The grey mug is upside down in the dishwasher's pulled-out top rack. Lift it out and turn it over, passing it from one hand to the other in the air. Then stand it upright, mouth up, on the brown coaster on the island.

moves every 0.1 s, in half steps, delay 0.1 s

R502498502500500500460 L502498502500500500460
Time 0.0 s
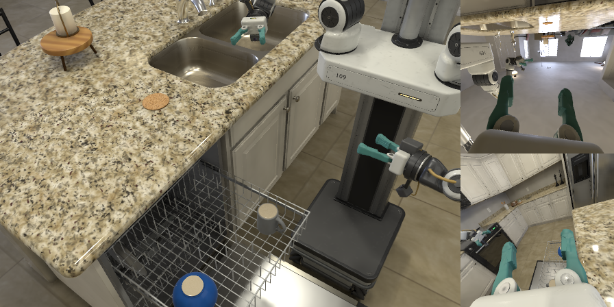C545 R501636497472507404405514529072e550562534 L568653406431507572429470436072e653598402

R502498502500502496500 L494504501500498498500
R502498504499504488500 L484512502500496498500
R500498504500506478500 L468524503502494496500
R496500504501506470500 L453536503503490492500
R494502503502508464500 L445546504501488488500
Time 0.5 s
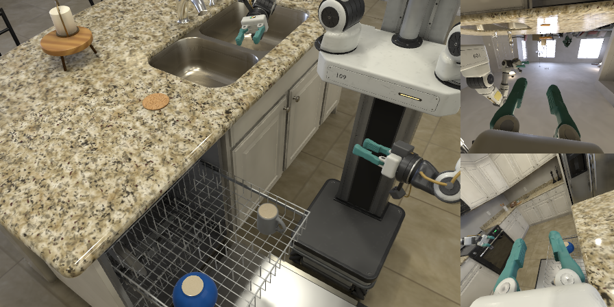C545 R501635498470511405409525532032e551561532 L563656406429508570431473433032e651600401

R494502503502508462500 L445550508499488488500
R494500503502510464500 L447552510501490488500
R493500505502510464500 L450554513501490486500
R493502505502508464500 L452556515499490486500
R494502503502508462500 L454556517498490484500
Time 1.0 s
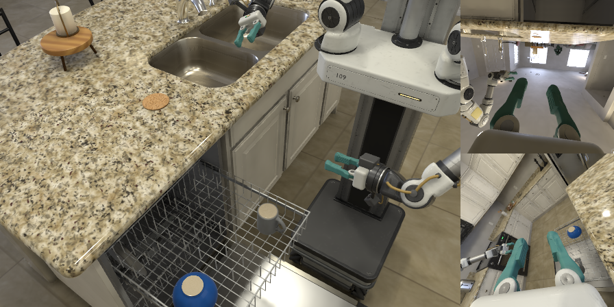C545 R499636498468522408423550539032e555559528 L549669408425514565434481428032e641608398

R494500503502510462500 L458558520498490484500
R495500506502510464500 L462560520498490484500
R495502506502510464500 L463562522498492484500
R496502504502508462500 L465562522496492483500e468532503
R494500503502508462500 L469564525496492481500
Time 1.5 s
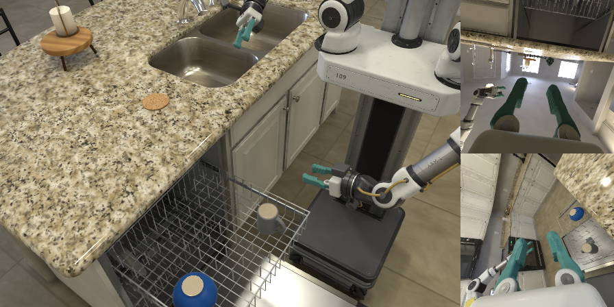C545 R497637499470535411450574546032e557558524 L537686414423527559437490423032e631615398

R494500503502510462500 L473564527494494481500
R496500504502510464500 L477566530494494481500
R496500504502510464500 L479566530494494481500
R496500504502508462500 L483566530492494481500
R498500504502508462500 L485566531492496481500
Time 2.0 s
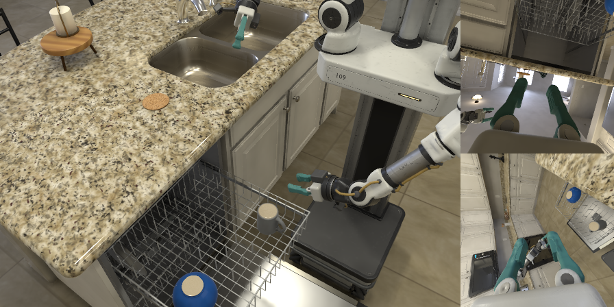C545 R495638500477546414482585550032e558558523 L530704421426542553440497420032e621623400

R496500504502510462500 L489566531492496481500
R496500504502510464500 L493566531490496481500
R496500502502510464500 L496568534488496481500
R498500502502508464500 L500568534488498481500
R498500504502508462500 L503568532488498479500
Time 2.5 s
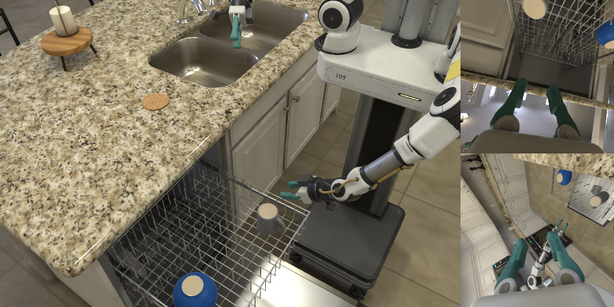C545 R493638500487554417516584552032e556558524 L527723429433558547443500418032e611630405

R498500504502510462500 L505566531486498480500
R496500504502510464500 L511566533486498480500
R498498502502508464500 L515566532484500480500
R500498502501508468500 L515556528486500482500
R502498502500506478500 L510538519489500487500
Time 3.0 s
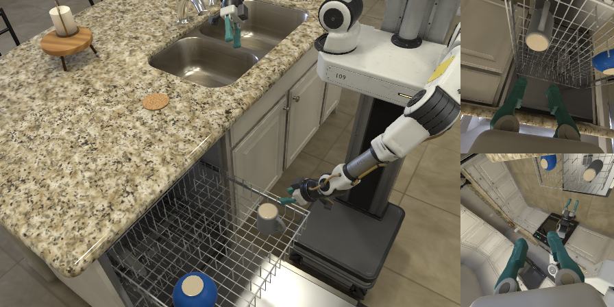C545 R491638501500557418547572551032e551560525 L529741438445574538443500418032e601637413

R502498500499504488500 L509522511
R504498500 L506506503496500498500
hold
hold
hold
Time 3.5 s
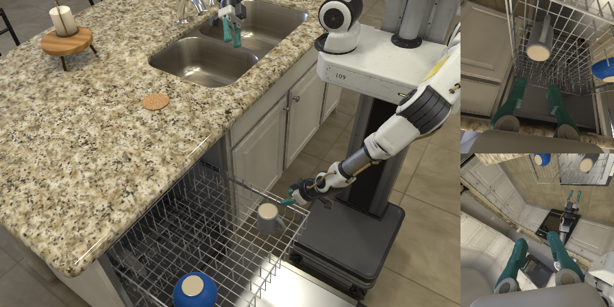C545 R491639501502557418554568549032e550560526 L530745439449578535443500418032e598638416

L500498502
hold
R506496501
hold
hold
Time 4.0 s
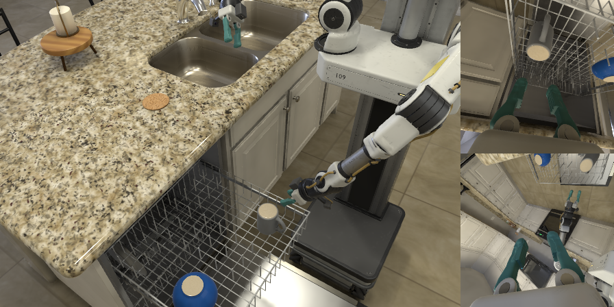C545 R491638501502557418554568549032e550560526 L529745440449578535443500418032e598638416

hold
hold
R502502500 L502502500
R504514500e499518506 L502516500e504520496
R504530500e501534506 L504532500e504538496
R504544500e498546504 L504546500e502548500
